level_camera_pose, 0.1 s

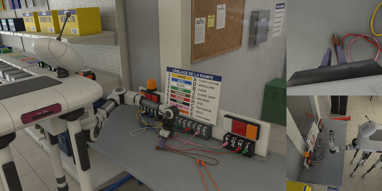R 66 762 1205, -25 96 11, 40 0 92, 20. Base. Camera 800, -2 35 94, 100 6 0
R517691551475596511540500592020 B500500500

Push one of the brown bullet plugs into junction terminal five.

R516693551475596510540500592020
